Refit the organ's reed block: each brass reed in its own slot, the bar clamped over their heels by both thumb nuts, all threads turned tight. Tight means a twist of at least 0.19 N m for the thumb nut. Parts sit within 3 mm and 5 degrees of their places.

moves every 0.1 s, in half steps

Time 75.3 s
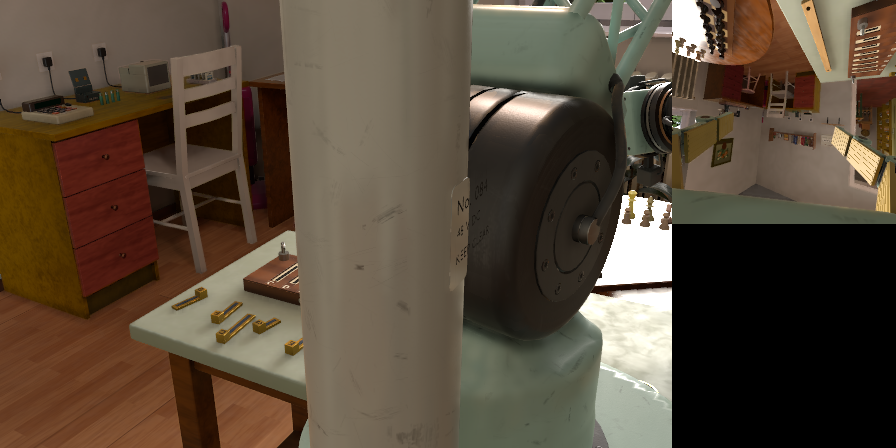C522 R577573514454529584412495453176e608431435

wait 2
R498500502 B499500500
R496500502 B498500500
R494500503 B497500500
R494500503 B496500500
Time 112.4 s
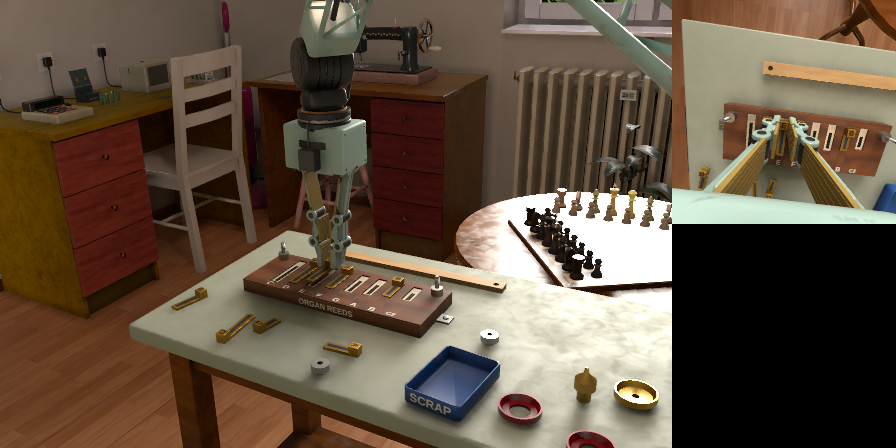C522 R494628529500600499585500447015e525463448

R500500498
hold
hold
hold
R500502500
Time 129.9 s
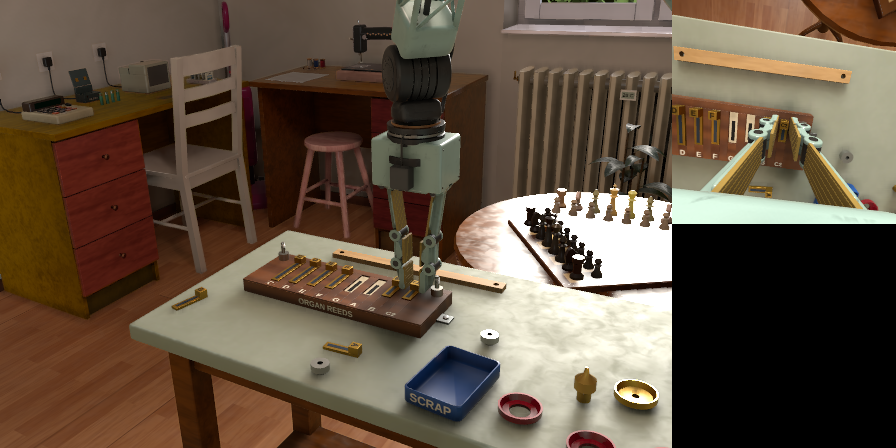C522 R530628507500600500585500448023e545446444

R500428496510502505509
R499400490515506509500
R490398479519508514500
R481420466521510516500
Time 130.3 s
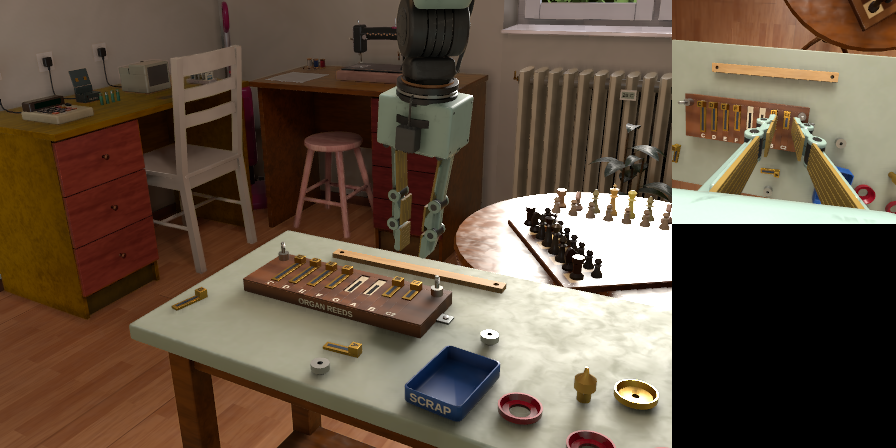C522 R529611504494599510583511446032e549429432

R474444457521510514500
R467458447525502508500
R456470432532486497500
R449484425533478487500
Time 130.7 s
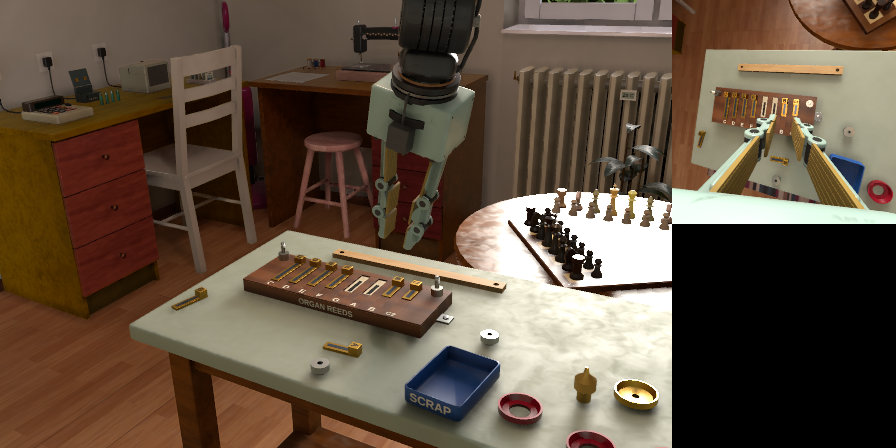C522 R521601491490594533584526452032e547416417

R450494431529486487500
R466504439523496488500
R465506447519500488500
R461512448518504482500
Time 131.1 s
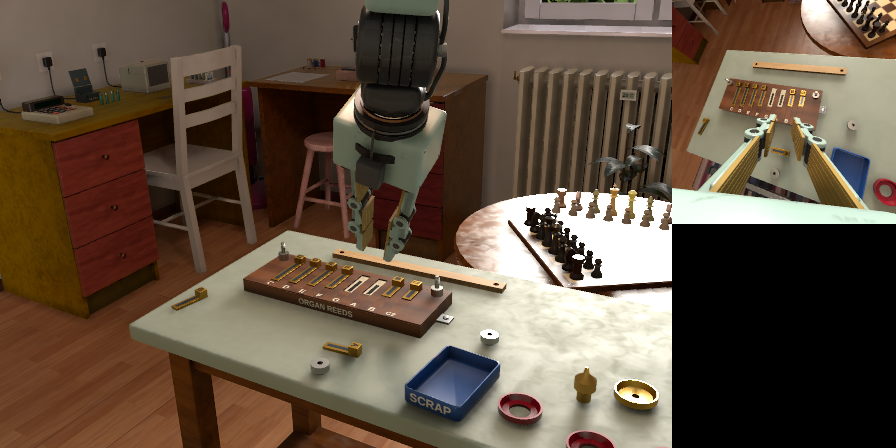C522 R512600479496587549588526460032e533413408

R460522450516508477500
R462532450516510475500
R470546459517510471500
R473566469515510465500
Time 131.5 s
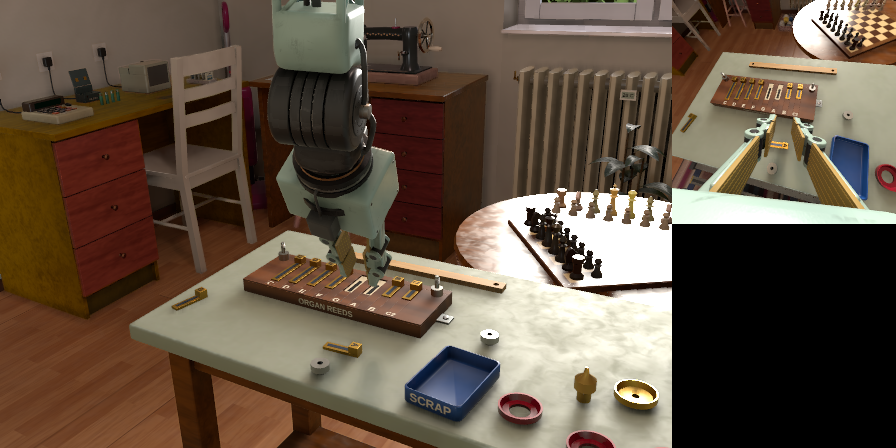C522 R506608470515580559589515457032e509422405

R476580476513508465500
R483586484509508471500
R490584495504506480500
R496566500499502490500
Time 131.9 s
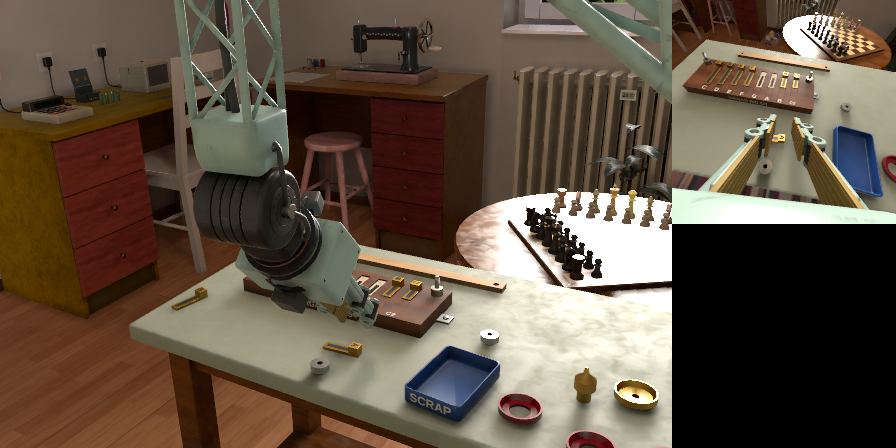C522 R503625467532572561588501453032e484444408

R498538500
R498514500
hold
R500502500
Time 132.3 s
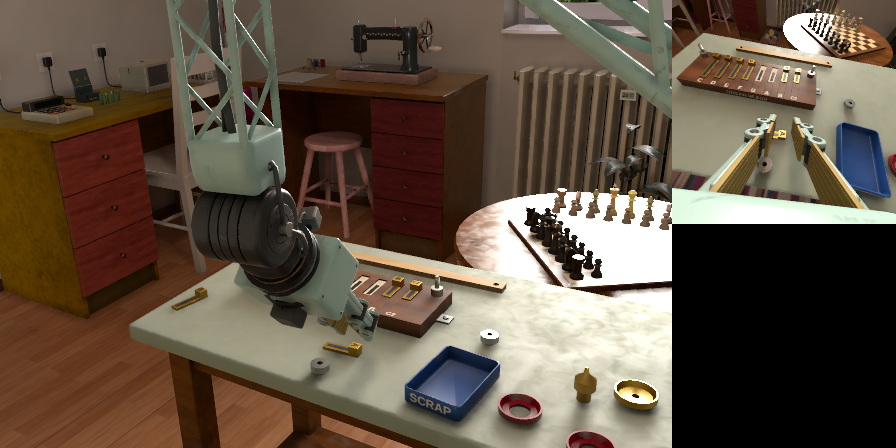C522 R503628467532572561589500453032e481449410

hold
hold
hold
R500510500
R500520500
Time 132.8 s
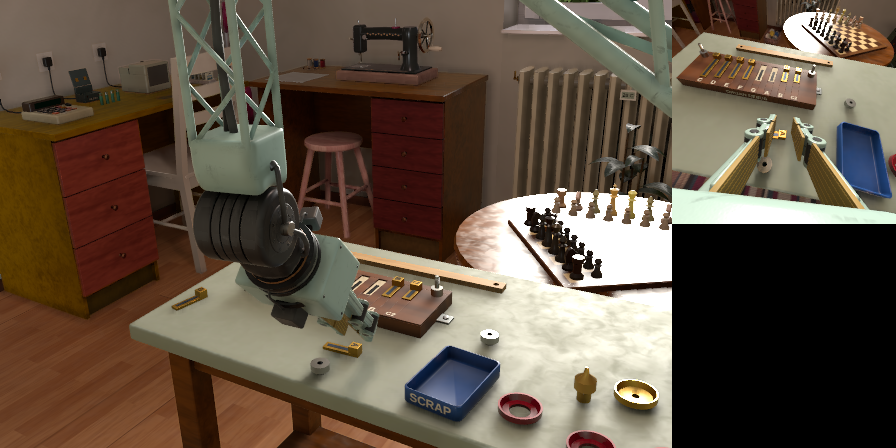C522 R503629467532573561589500454032e481450410

R500524500
R500520500
R500512500
R500508500500500500476
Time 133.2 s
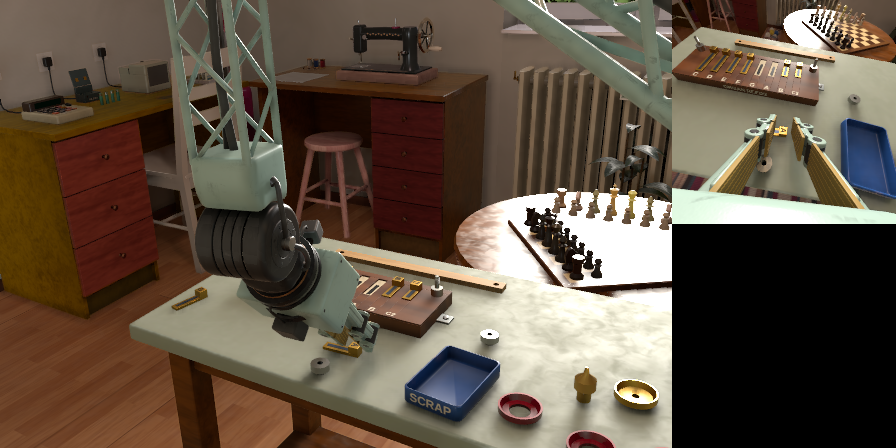C522 R503633467532572561589500454032e479454412

hold
hold
hold
hold
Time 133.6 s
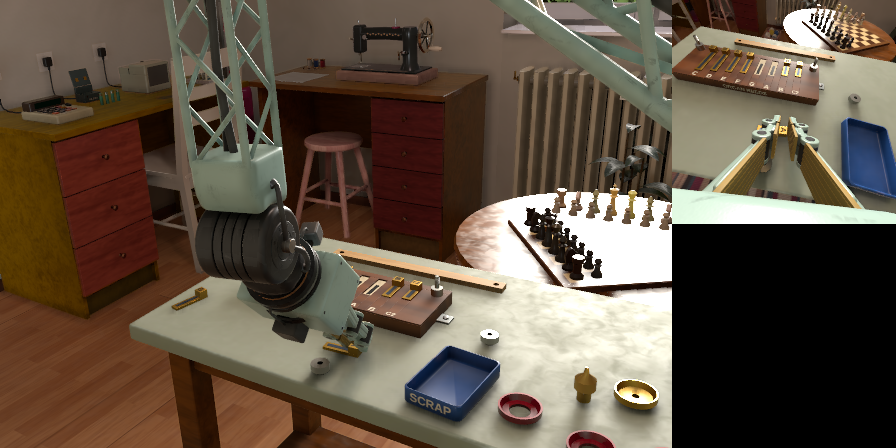C522 R503633467532572561589500453015e479454412

hold
R500498500
R500484500500496500500
R502466504500490500500
R508452519500474500500
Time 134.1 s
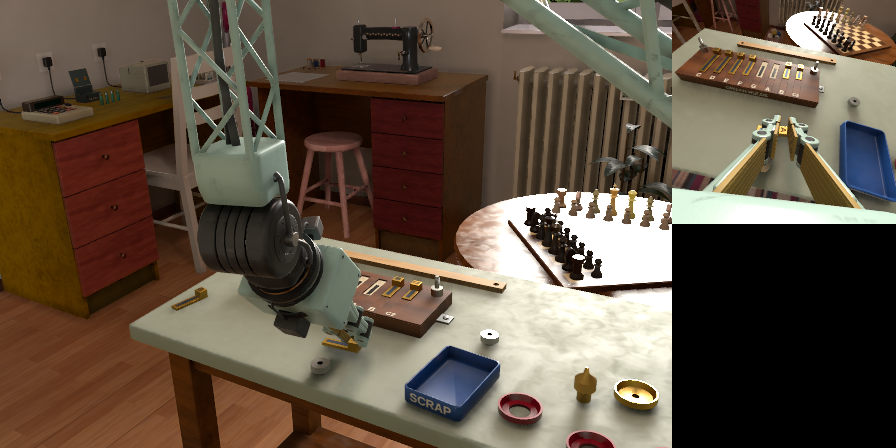C522 R503631467531572562589500455014e480451411

R513450537500458500500
R518462548500452500500
R517474550500450502500
R517486550500450502500
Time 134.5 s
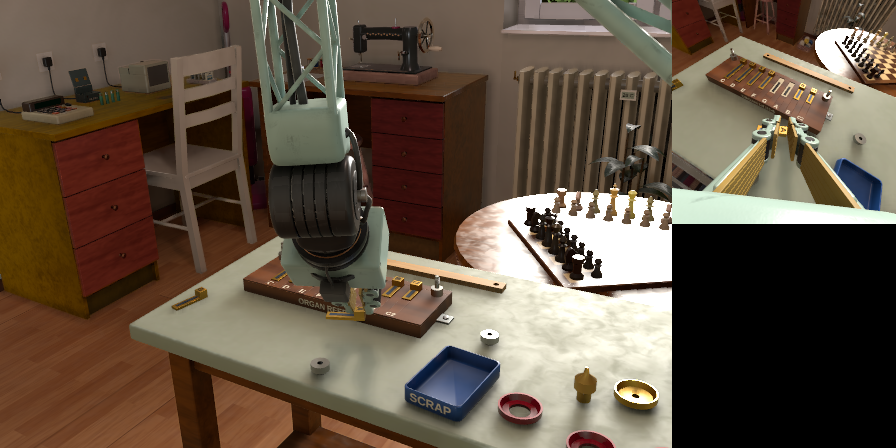C522 R506622476510572568599499486014e497443418

R517494550500448502500
R515498552502448502500
R517500552500448504500
R515498550500448504500
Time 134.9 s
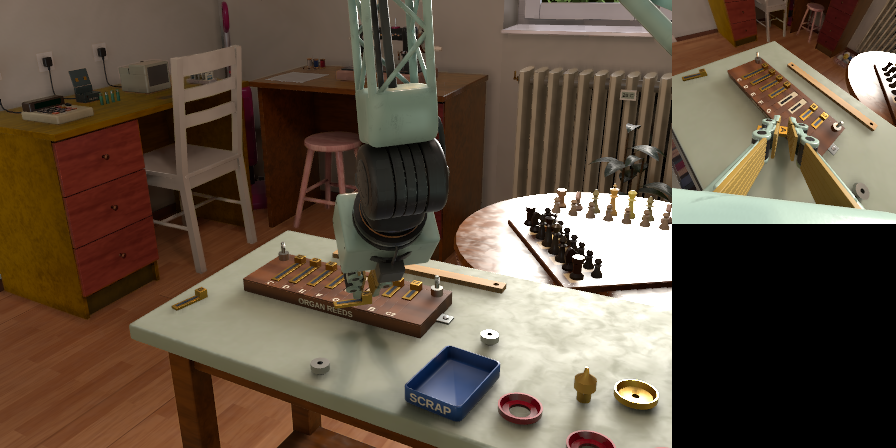C522 R509621486486572568598498522014e519442431

R517500550500448504500
R515500552500448504500
R517500552498450504500
R517500550498452504500
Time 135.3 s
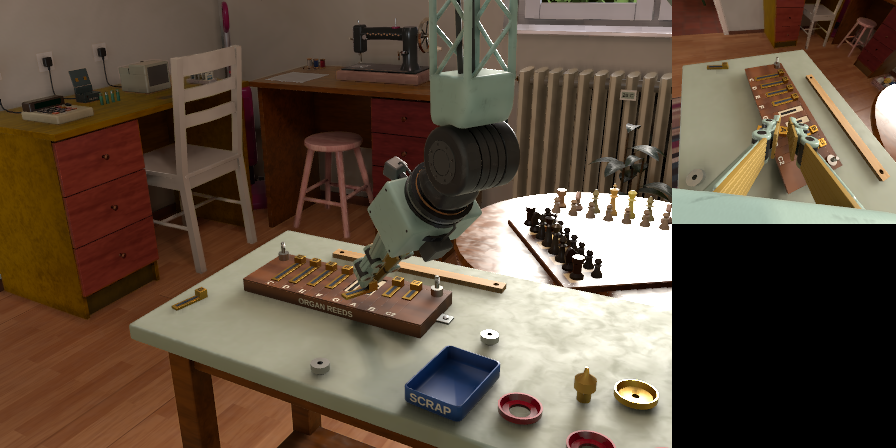C522 R511621497464573558584499554014e544442441

R517502550500456502500
R515502550500458502500
R515504554500462502500
R517510558500464502500
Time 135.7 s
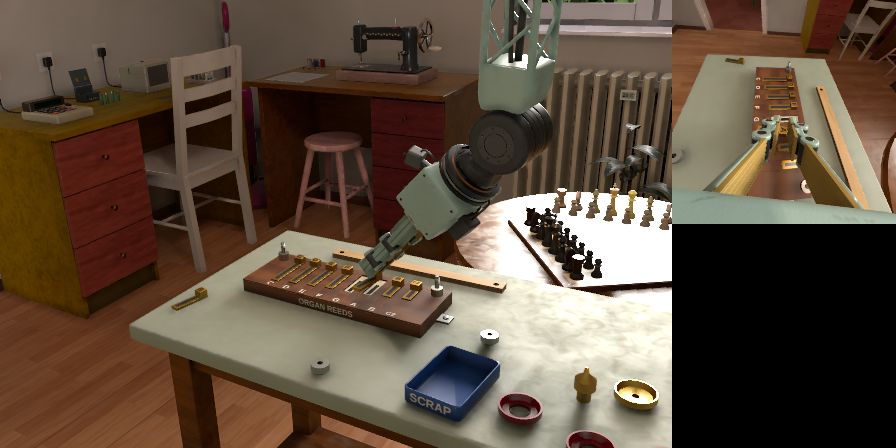C522 R514621505449573546567500574014e561444446

R515516554502468502500
R511522535502480502500
R506522519
R501516506
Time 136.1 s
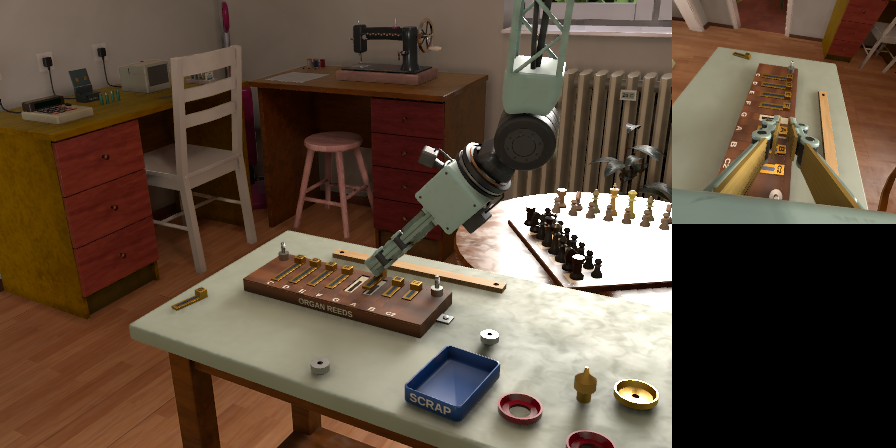C522 R517625515440572535552501586014e569451451

hold
hold
hold
hold
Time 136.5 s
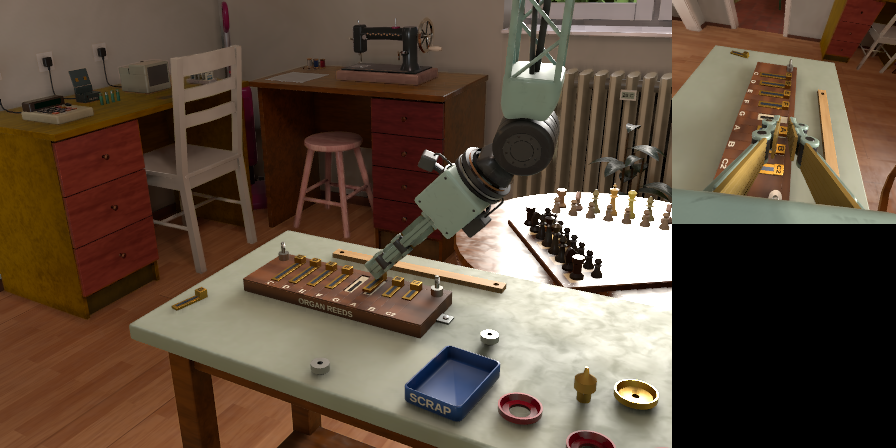C522 R517626515441572536552500585014e569452452

R500502500498500498500
R500506498
R500508498
R500508500
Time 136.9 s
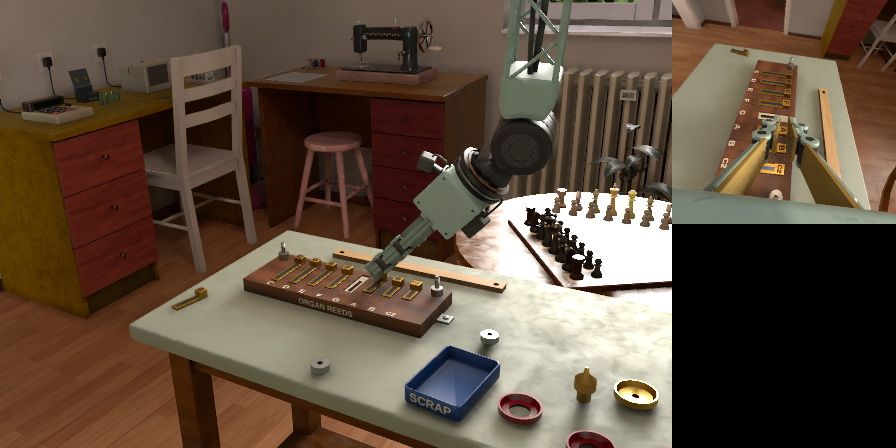C522 R517627515442573536552500585014e568452452

R500506500
hold
hold
hold
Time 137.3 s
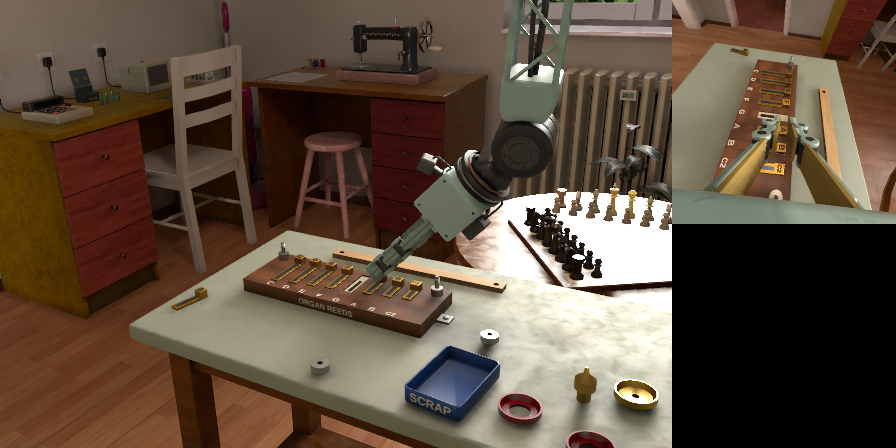C522 R517628515442573536552500585014e568453452

R500502500500500500510
R500502500500500500508
hold
hold
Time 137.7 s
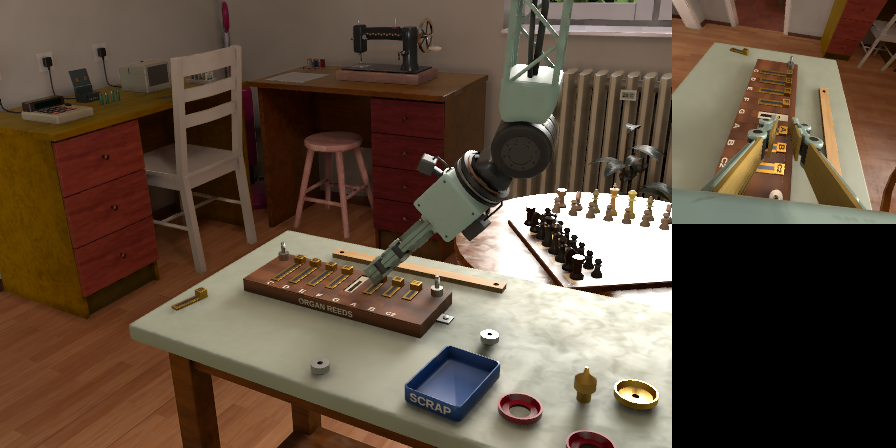C522 R517628515441573536552500585023e568453452

R498496500
R494478501
R484460501500500500509
R450458501500502500500
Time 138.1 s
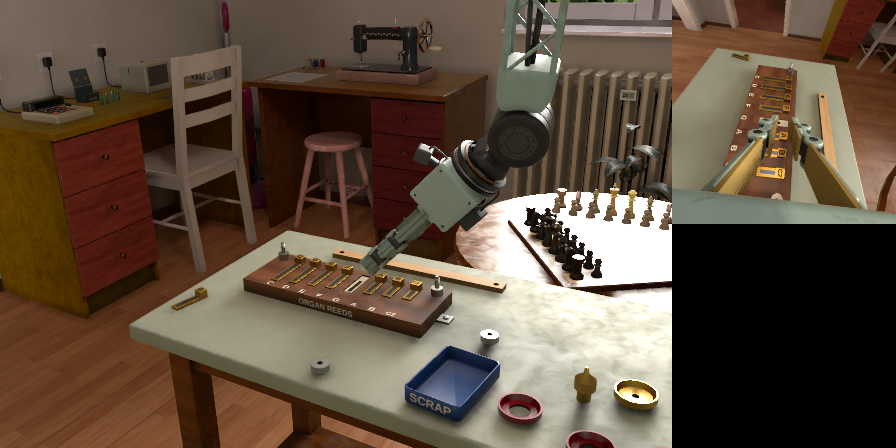C522 R515624515441573536552500585024e567450450

R411470502500504502500
R387486504502508502500
R385494503504510502500
R385498503504510502500
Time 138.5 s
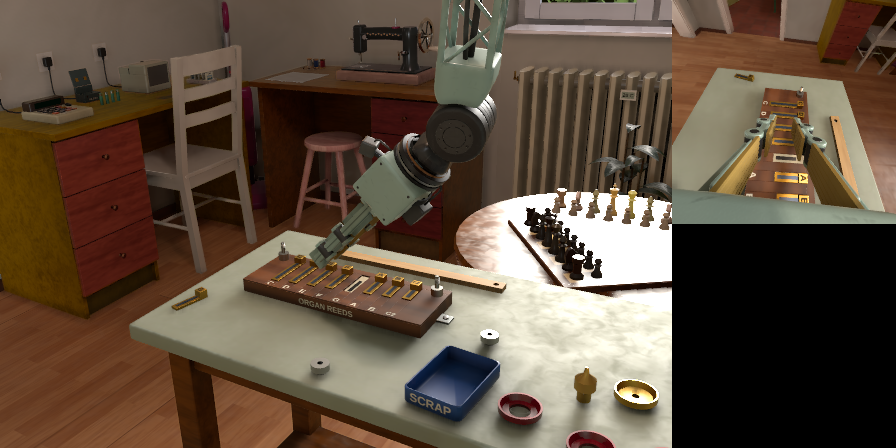C522 R492620515443572539557500582032e551447446

R387500504504510502500
R387498504504510504500
R387500504504510504500
R387502504504512502500
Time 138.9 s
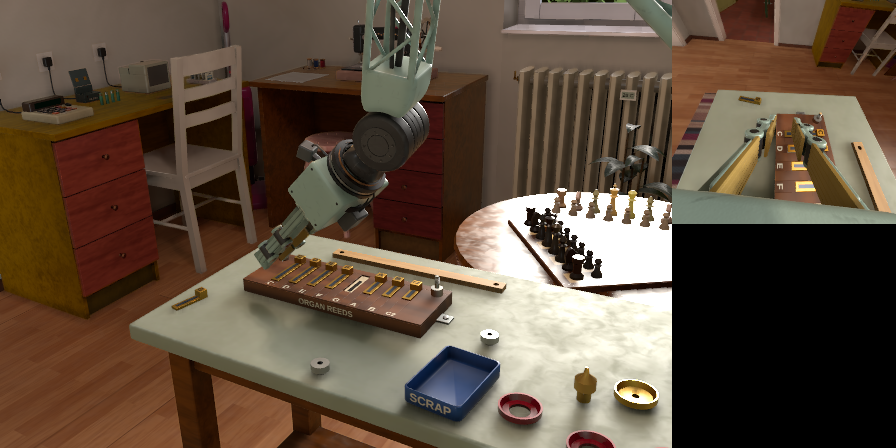C522 R471620516444570544562501579032e532449442

R385502501504512502500
R385504501504510502500
R391510502504508502500
R403520503504508502500
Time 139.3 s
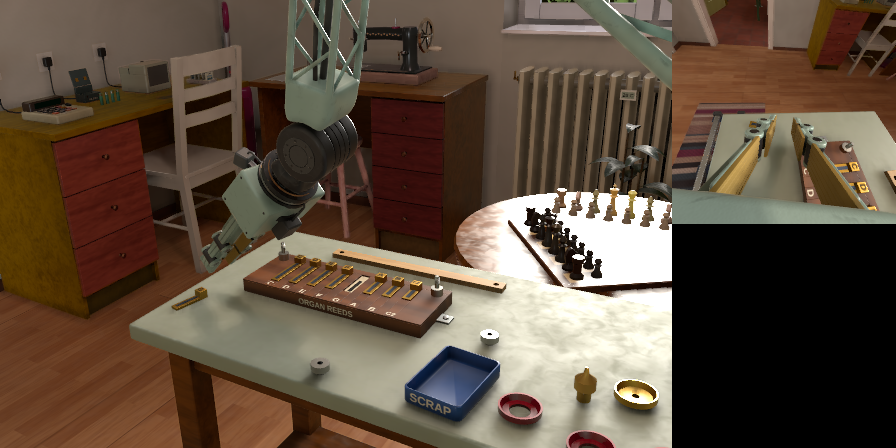C522 R445621517446569549568500574032e513453437

R425534503
R458538502
R484530503
R498516500502500502500
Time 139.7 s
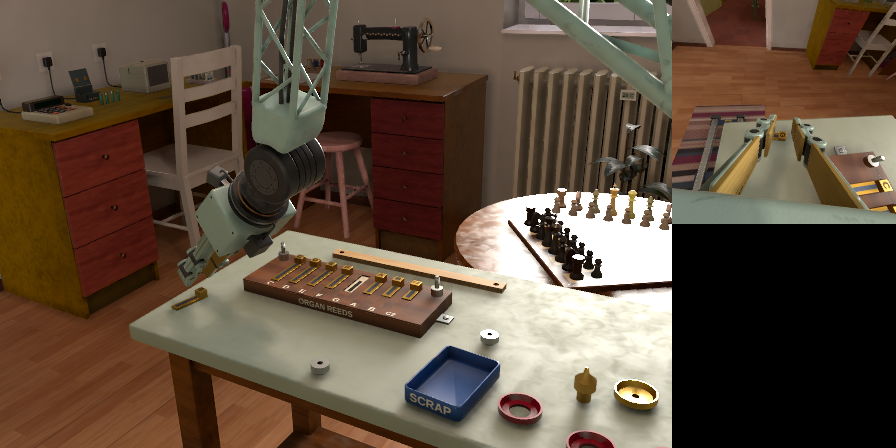C522 R437627517447569550569500573032e504460436

R500508500
hold
hold
hold
R502510500
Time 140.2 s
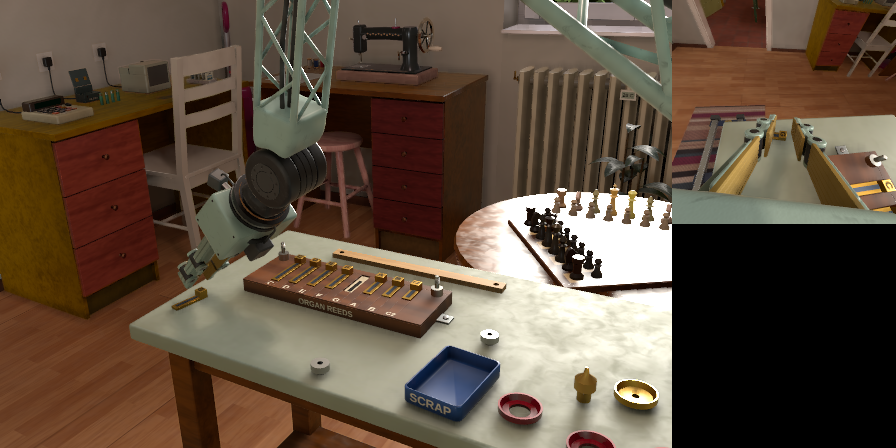C522 R437628517447568551569500573032e504461437

R502520500
R500524500
R500520500
R500514500
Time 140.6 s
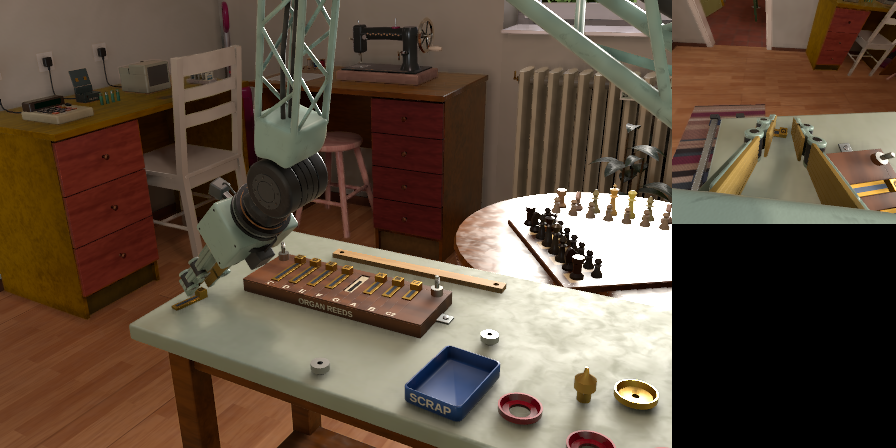C522 R437632517447568551569500573032e503465439

R500508500
R500502500
hold
R500500500500500500476
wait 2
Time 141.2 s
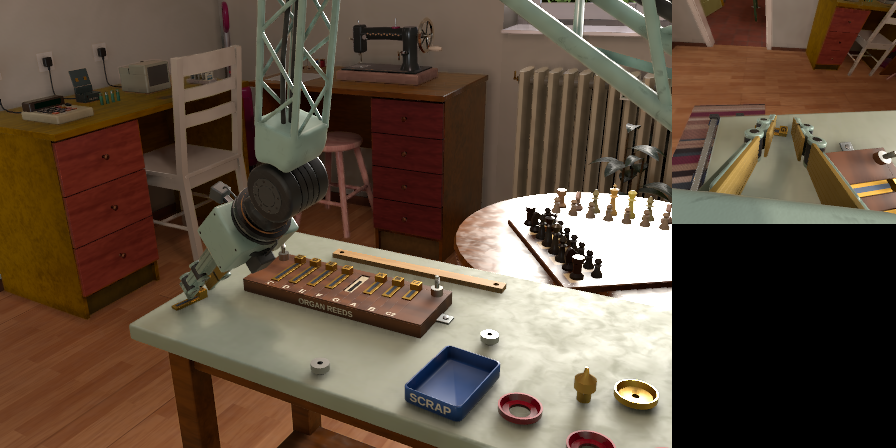C522 R437633517447568551569500573032e503466439

hold
hold
hold
R500498500
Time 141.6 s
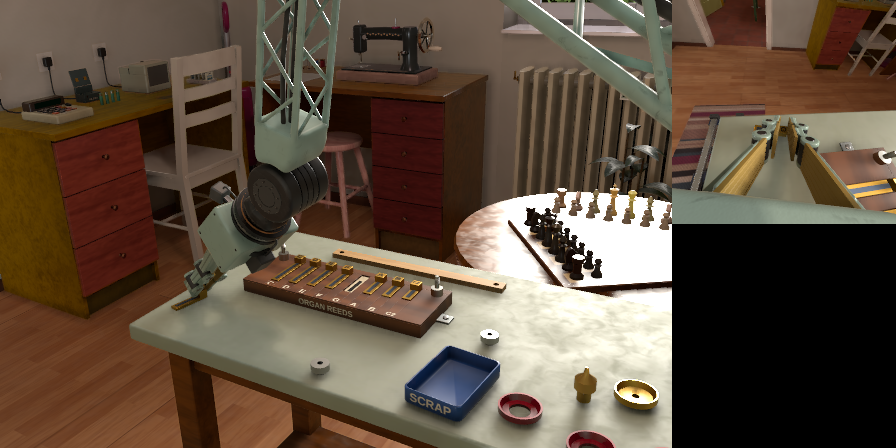C522 R437633517447568551569500573015e503466439

R500484500
R504466500
R522442502
R546428502500498500500
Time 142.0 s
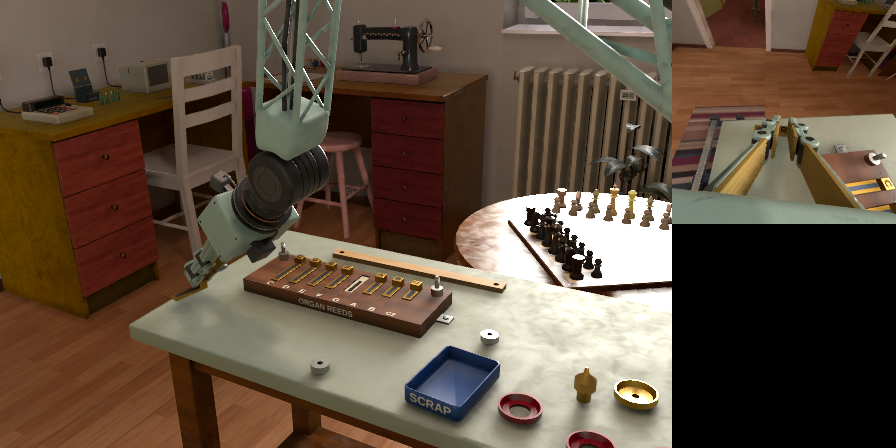C522 R437629517447567551569500572015e505460437

R578440501498494500500
R600464503498490500500
R612488504498488502500
R616496503500488502500
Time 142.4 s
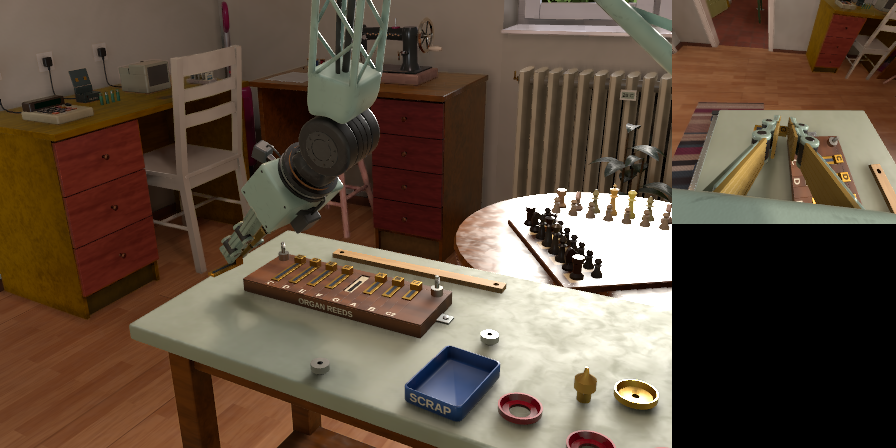C522 R457618518445568548565499576015e521450439

R616500505500488502500
R616504505498488500500
R616504505498488500500
R618502503498488500500
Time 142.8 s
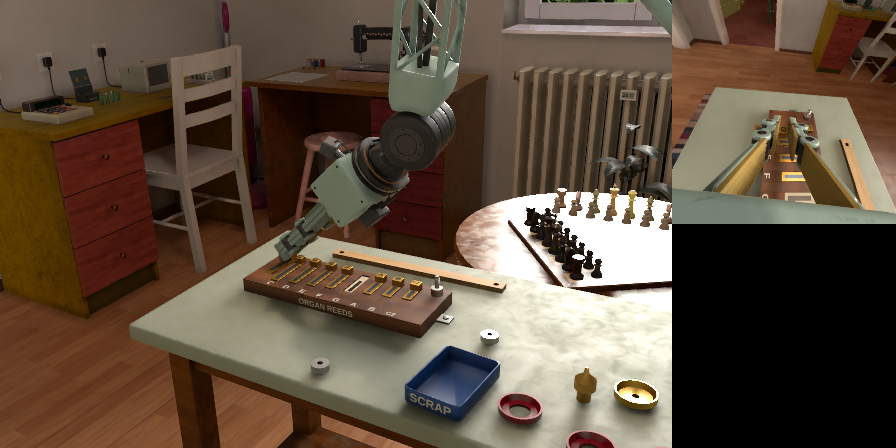C522 R481618518440567544559499581015e541449445

R618504503498490500500
R614510503498490500500
R598524503498492500500
R576536503
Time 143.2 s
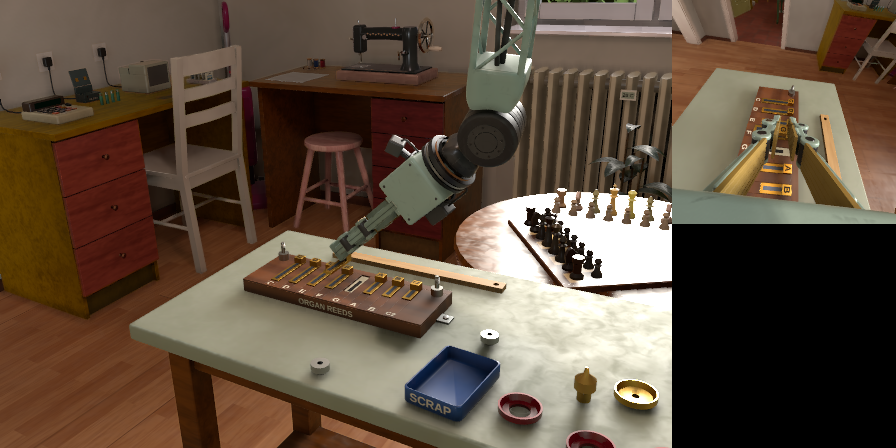C522 R504620519437567539553500585015e561450450

R542538502500498500500
R516530499
R502518500
R500506500
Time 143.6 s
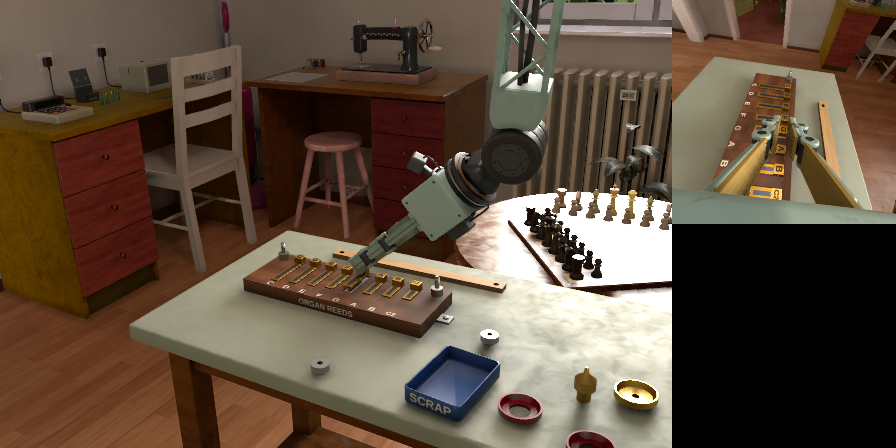C522 R510626519436567538552501585015e566456454

hold
hold
hold
R500504500500500498500
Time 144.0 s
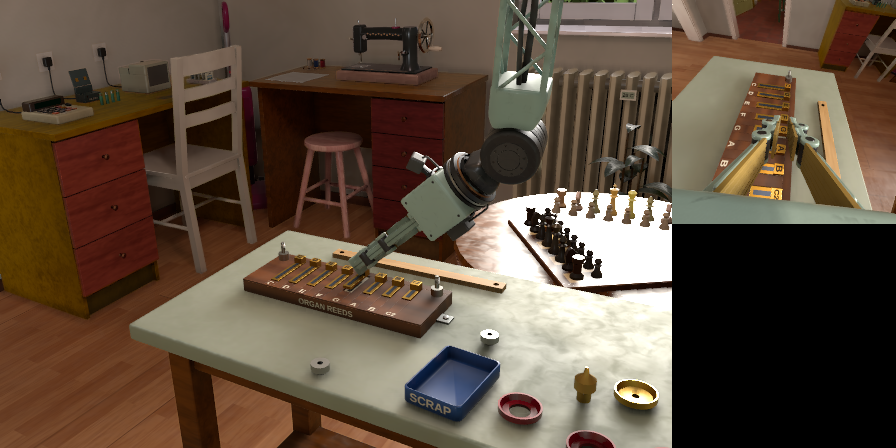C522 R510626519437567538552500585015e566456454

R500508500498500498500
R500510500498500498500
R502510500
hold
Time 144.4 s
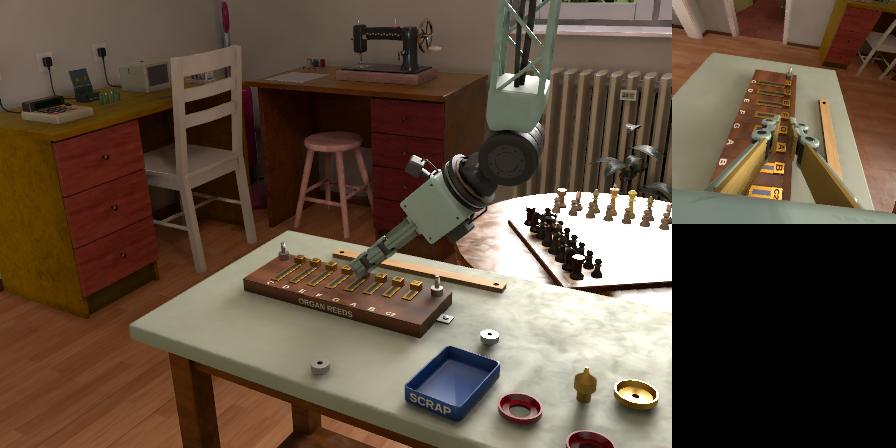C522 R510628519438568538552500585015e565457454

hold
R500502500500500500510
R500502500500500500508
hold
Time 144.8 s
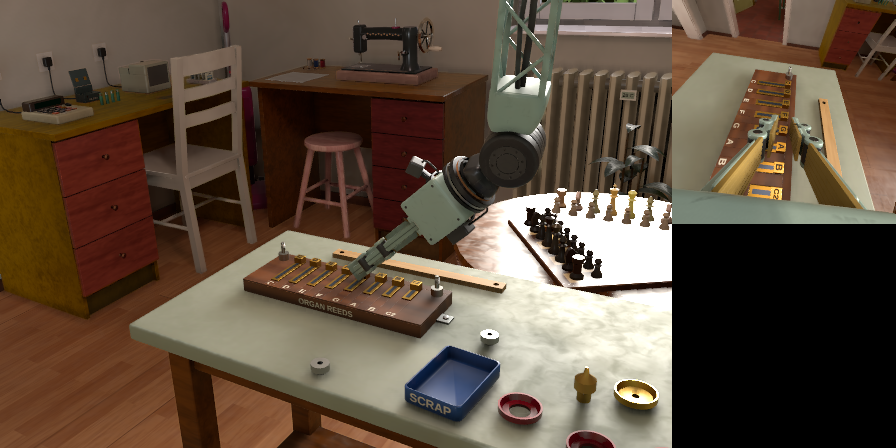C522 R510628519437568538552500585023e565457455

hold
R500498500
R502480502
R511460507500500498517
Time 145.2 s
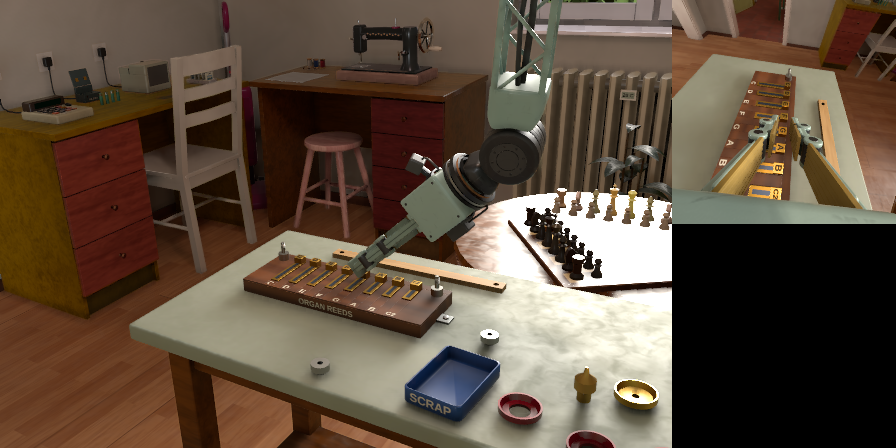C522 R510627519438568538552500585023e566456454

R540456526
R568468546
R585490562498498502500
R585504560
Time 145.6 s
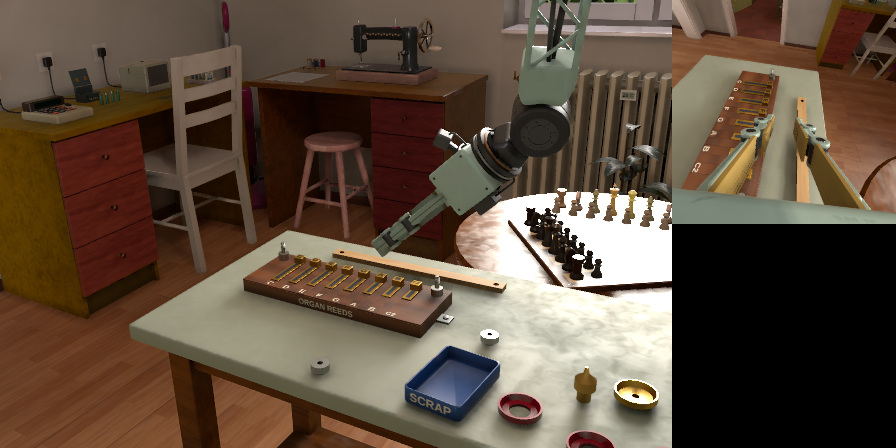C522 R522620527438569538552500586040e575452452

R572528551500498500500
R553544535
R528544521
R509534507
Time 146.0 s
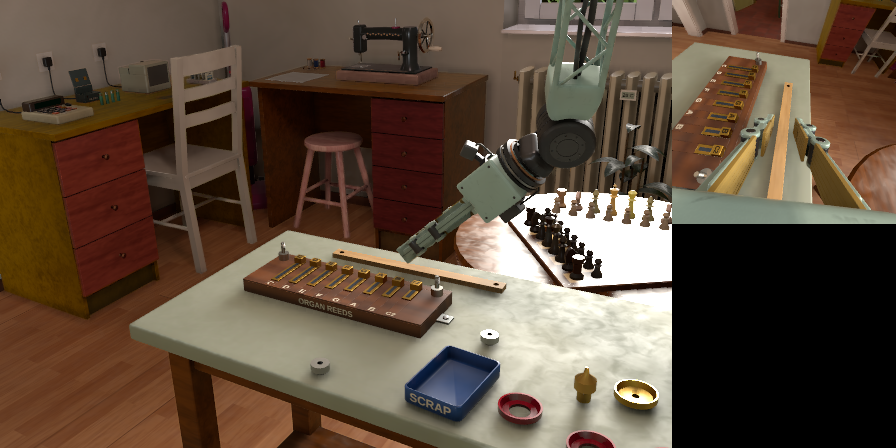C522 R534628535437569536550501586040e585461457

hold
R498506500
hold
hold
